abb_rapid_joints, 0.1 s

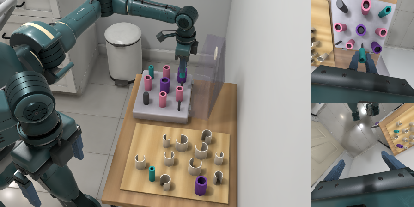R joints 141 26 -109 89 -45 97 -122, 404 -103 442, 0 0 -100, 0 100 0, 110. L joints 104 100 -103 92 88 -91 10, 313 596 160, -1 0 -100, -30 95 0, 20. Torso joints 402. Base. Camera 765 -342 1040, -36 59 -72, 86 52 0
T_ROB_R: MoveAbsJ [141.2,25.7,-109.1,88.7,-45.1,97.5,-121.9], vmax, fine, tool0;
T_ROB_R: g_MoveTo 110.0;
T_ROB_L: MoveAbsJ [103.9,99.6,-103.1,91.8,87.9,-91.2,10.1], vmax, fine, tool0;
T_ROB_L: g_MoveTo 20.0;
Set_torso [402.2];
Set_base [0.0,0.0,0.0];

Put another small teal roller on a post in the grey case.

T_ROB_L: MoveAbsJ [103.3,99.9,-103.8,92.1,87.7,-89.5,10.2], vmax, fine, tool0;
T_ROB_L: g_MoveTo 10.1;
Set_base [-0.2,0.0,0.0];
